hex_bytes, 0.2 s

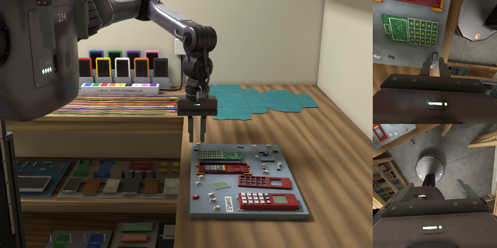R -221 129 889, 0 100 0, -29 0 -96, 110. L 32 476 1291, 0 100 0, -100 0 -2, 21. Base. Camera 530, 0 32 95, 100 0 0

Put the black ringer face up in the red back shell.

7FB7FC7FE8008008000007F680C8CD800800800D03800800800
